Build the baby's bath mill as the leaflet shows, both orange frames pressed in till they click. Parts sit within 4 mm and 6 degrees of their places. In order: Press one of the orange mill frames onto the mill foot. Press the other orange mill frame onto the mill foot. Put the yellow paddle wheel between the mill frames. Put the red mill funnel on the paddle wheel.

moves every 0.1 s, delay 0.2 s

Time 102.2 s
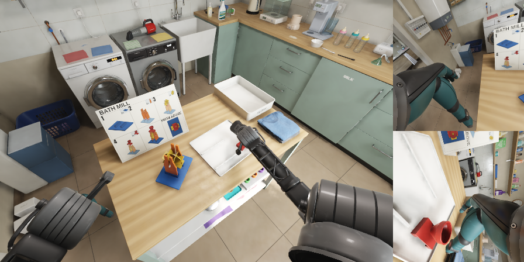C548 R567678401553574541439499579061t515495624i515598625m506543574r490540566e600642283 L432624287507599513594498465096t515512623i521394624m504394625r487393622e421585187

R509512498t500504500i500494500
R510514499t500505500i500494500
R509514500500500499500i500494500
R507513501t500504500i500494500
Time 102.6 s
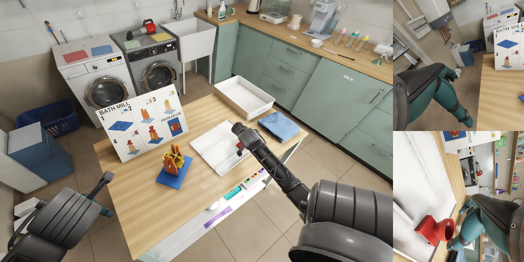C548 R569681400553574541440499580051t515501624i515591625m506543574r490540566e601642282 L432624287507599513594498465096t515512623i521394624m504394625r487393622e421585187

R505512502t500504500i500495500
R503508502t500504500i500495500
R501505502t500504500i500495500
Rt500504500i500495500
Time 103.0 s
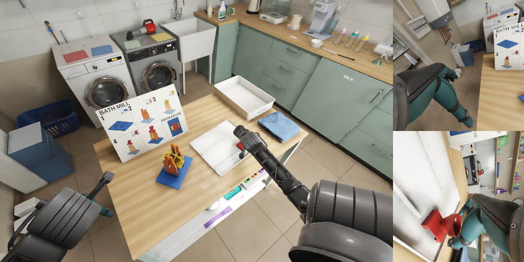C548 R572686401554574541440500580042t515506624i515583625m506543574r490540566e601642281 L432624287507599513594498465096t515512623i521394624m504394625r487393622e421585187

Rt500504500i500495500
Rt500501500i500499500
Rt500505500i500495500m500500498r500500499
Rt500506500i500494500m500500497r500500497
Rt501507500i501493500m500500497
Rt501508500i501493499m500500497r500500497
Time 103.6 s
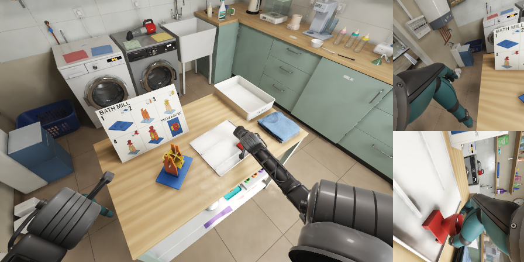C548 R573688401554574541440500580036t515509624i515579625m506543574r490540566e600643281 L432624287507599513594498465096t515512623i521394624m504394625r487393622e421585187

R500497500i501493499m500500497r500500497
R500493500m500500497
R500486500m500500497r500500497
R499479499
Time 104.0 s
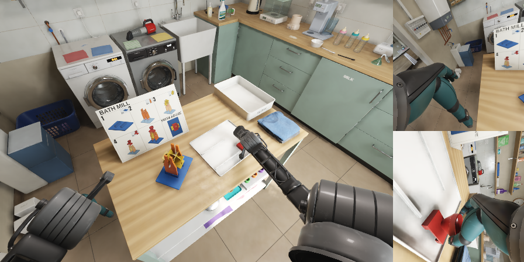C548 R573687401554574541440500580035t515510625i515578625m506543569r490540561e600642281 L432624287507599513594498465096t515512623i521394624m504394625r487393622e421585187

R491472497499499500500t499507499m500501498r500501498
R482467493499498500500
R469465488499496500500
R461466484499494500500
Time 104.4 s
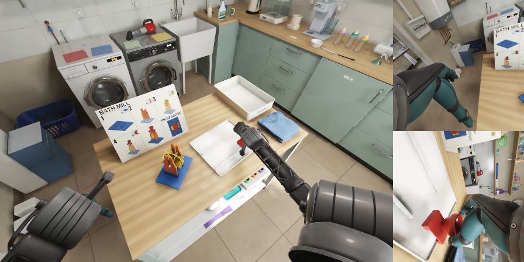C548 R571679400553574541439500580035t515510625i515578625m506544567r490541559e602641282 L432624287507599513594498465096t515512623i521394624m504394625r487393622e420585187

R456466483499493500500
R456466483499494500500
R455467482500494500500
R454469481500493500500
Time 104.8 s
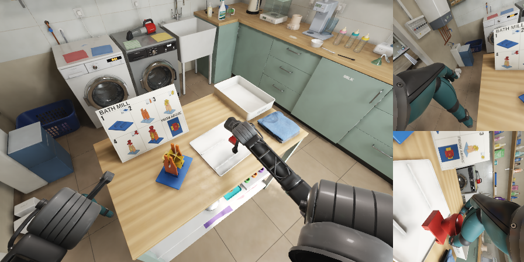C548 R556665395550574544433501575036t515510624i515578625m506544566r490541558e602641284 L432624287507599513594498465096t515512623i521394624m504394625r487393622e420585187

R453472480499492500500t501507500m500500499r500501500
R452475480499492501500
R451478479499492501500
R450480478500492500500
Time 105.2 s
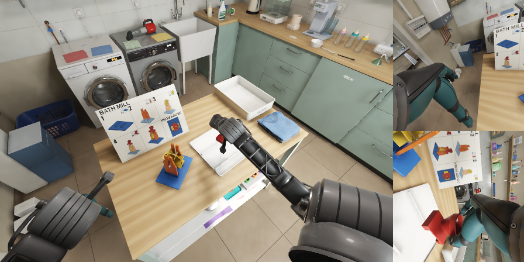C548 R535651386545575549425501566036t515510624i515578625m506544565r490542558e596642290 L432624287507599513594498465096t515512623i521394624m504394625r487393622e421585187

R449481478500492500500
R449482478500492500500
R449482478499491501500
R450483478499491501500
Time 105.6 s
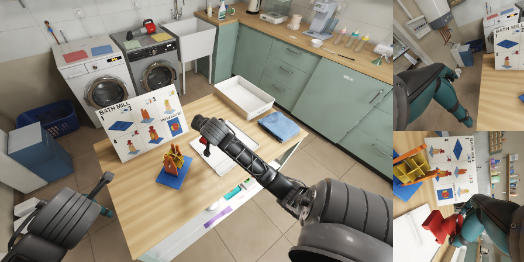C548 R513642377539575554418501558036t515510624i515578625m506544565r490542558e587643297 L432624287507599513594498465096t515512623i521394624m504394625r487393622e421585187

R452487479500492500500
R455493480500493500500
R458500481500493500500
R462504483500493501500
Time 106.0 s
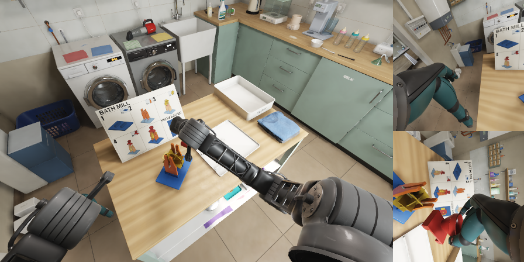C548 R493636369532575558412501547036t515510624i515578625m506544565r490542558e574643303 L432624287507599513594498465096t515512623i521394624m504394625r487393622e421585187

R468506486500494501500
R475505489499495500500
R483503493
R490502496500498501500
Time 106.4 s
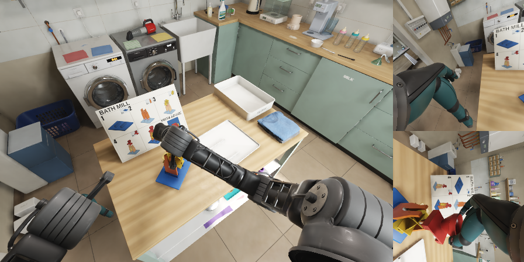C548 R478638362527575560408501540036t515510624i515578625m506544565r490542558e564644304 L432624287507599513594498465096t515512623i521394624m504394625r487393622e421585187

R496502498500499501500
R499501499
hold
hold
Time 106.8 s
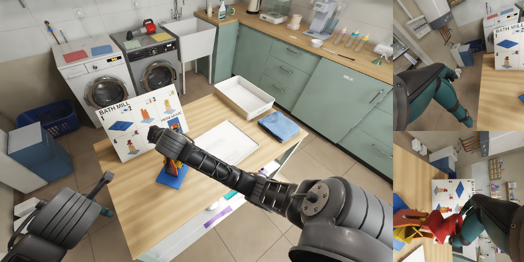C548 R474639361525575561407501537036t515510624i515578625m506544565r490542558e561644304 L432624287507599513594498465096t515512623i521394624m504394625r487393622e421585187

hold
R500504500501499500500t500506500i500494499m500500501
R501507500502498500500t500505500i500495499r500499501
R501509500t500504500i500496500m500500502
R500507500501500501500m500500502r500499502
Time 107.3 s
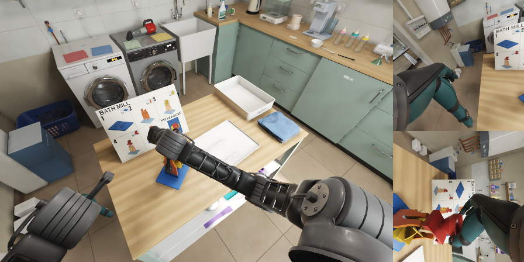C548 R474640361524575562407500537036t515510624i515577625m506544565r490542558e561644304 L432624287507599513594498465096t515512623i521394624m504394625r487393622e421585187

Ri500497500m500499503r500500502
R500502500t500504500r500500502
Rm500500502r500500502
Rt500503500
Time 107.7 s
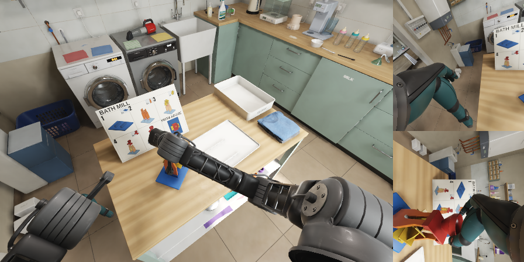C548 R474642361524574563407499536036t515510624i515578626m506544568r490541560e563644303 L432624287507599513594498465096t515512623i521394624m504394625r487393622e421585187

Rm500500501
hold
Rm500500501
R500501500499499499500
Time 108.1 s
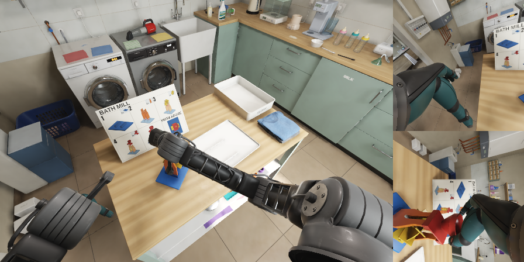C548 R474642361524574563407499536036t515510624i515578625m506544570r490541562e563644303 L432624287507599513594498465096t515512623i521394624m504394625r487393622e421585187

R501502500r500499501
R501503500499499500500
R500504500
R500504500
R500504500
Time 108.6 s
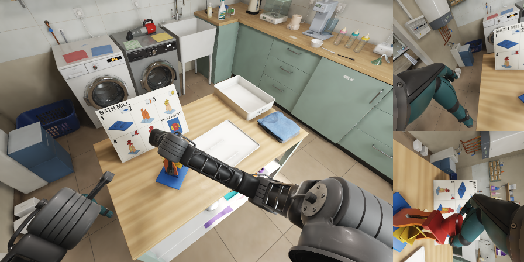C548 R474643361523575562406500535036t515510624i515578625m506544571r490540563e564644303 L432624287507599513594498465096t515512623i521394624m504394625r487393622e421585187

R500504500
R500504500
R500503500
hold
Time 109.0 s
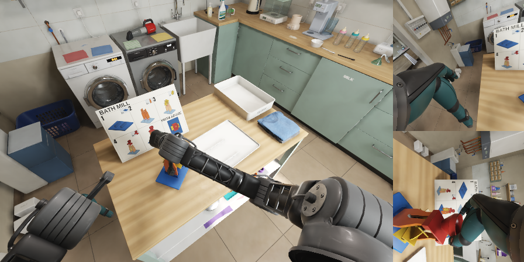C548 R474645361523575562406500535036t515510624i515578625m506544571r490540563e565645302 L432624287507599513594498465096t515512623i521394624m504394625r487393622e421585187

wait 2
Rt500502500i501499500
Rt500499500i500499500
Rt500498500i500502500
Rt500496500i500504500
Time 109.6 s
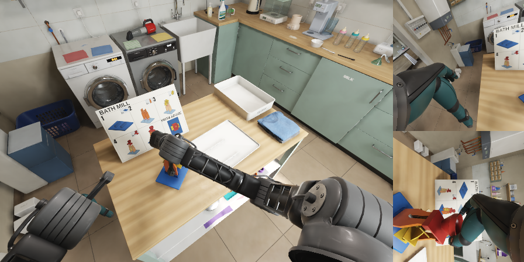C548 R474646361523575562406500535037t515509624i515579626m506544571r490540563e565645302 L432624287507599513594498465096t515512623i521394624m504394625r487393622e421585187

Rt500491500i500513500m500500501r500500501
Rt500495500i500511500m500500502r500500502
Rt500498500i500506500m500500503r500500502
Rr500500502
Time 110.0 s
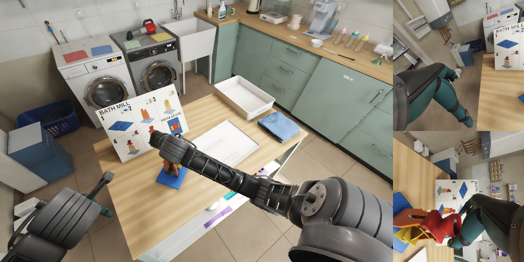C548 R474645361523575562406500535044t515505624i515584626m506544571r490540563e565645302 L432624287507599513594498465096t515512623i521394624m504394625r487393622e421585187

Rt500501500
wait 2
R500497500t500491500i500509500
R500493500
R500486500
R502480500
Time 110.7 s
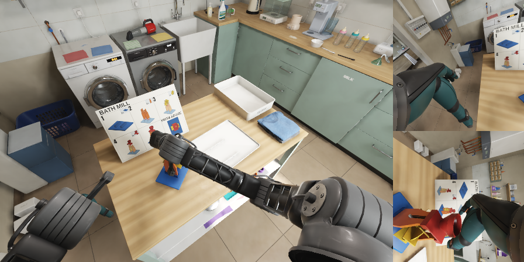C548 R474645361523575562406500535052t515501625i515593626m506544574r490540566e565645302 L432624287507599513594498465096t515512623i521394624m504394625r487393622e421585187

R512478500
R524479499
R540483498
R550486498
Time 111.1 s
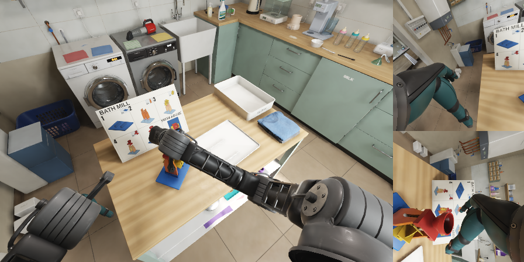C548 R476638361523575562406500535062t515494624i515599626m506544574r490540566e564644304 L432624287507599513594498465096t515512623i521394624m504394625r487393622e421585187

R554489498
R551490497
R544491498
R535493498
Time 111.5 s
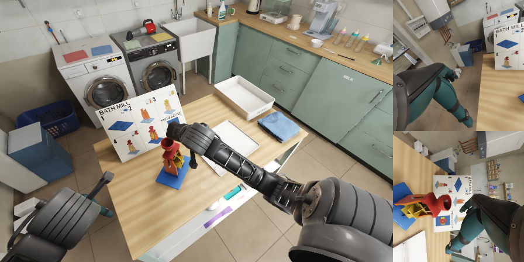C548 R495632360523575562406500535062t515494624i515599626m506544574r490540566e579643302 L432624287507599513594498465096t515512623i521394624m504394625r487393622e420585187

R523495499
R513497499
R506499500
hold
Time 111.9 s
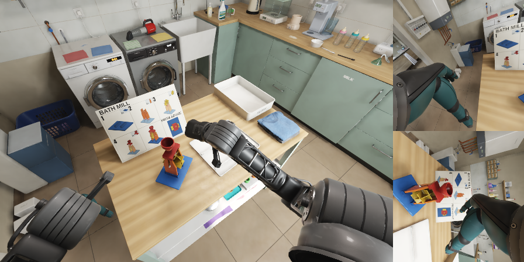C548 R510629358523575562406500534062t515494624i515599626m506544574r490540566e591642297 L432624287507599513594498465096t515512623i521394624m504394625r487393622e420585187

R501500500
hold
hold
hold
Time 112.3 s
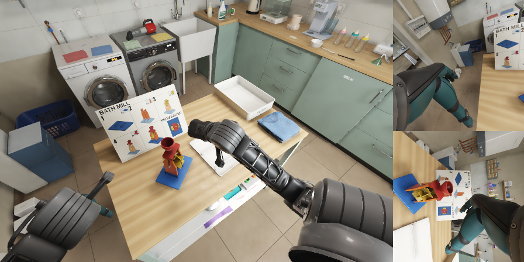C548 R511628358523575562406500535062t515494624i515599626m506544574r490540566e592642296 L432624287507599513594498465096t515512623i521394624m504394625r487393622e421585187

hold
hold
hold
hold
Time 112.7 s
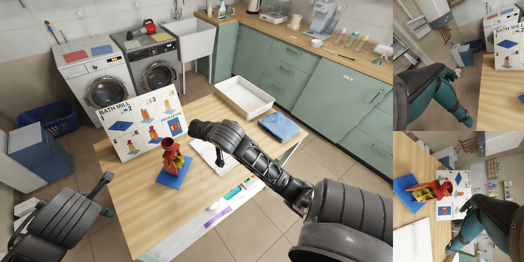C548 R511628358523575562406500535062t515494624i515599626m506544574r490540566e592642296 L432624287507599513594498465096t515512623i521394624m504394625r487393622e421585187

hold
hold
hold
hold
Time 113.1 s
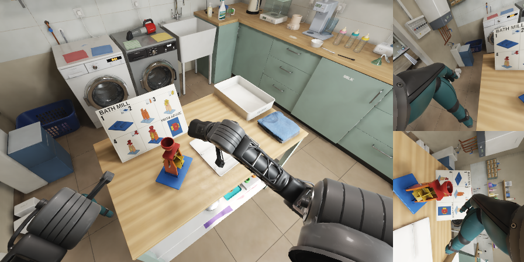C548 R511628358523575562406500535062t515494624i515599626m506544574r490540566e592642296 L432624287507599513594498465096t515512623i521394624m504394625r487393622e421585187

done
